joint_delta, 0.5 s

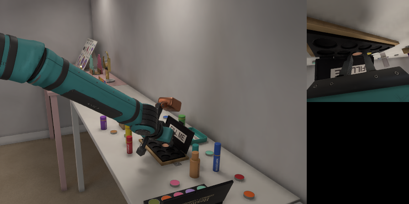R joints 4 3 122 60 20 -74, 769 21 29, 70 25 -67, -33 94 0, 32. Camera 79 -654 492, 65 70 -30, 73 -68 0

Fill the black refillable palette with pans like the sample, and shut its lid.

R481486473382515627500
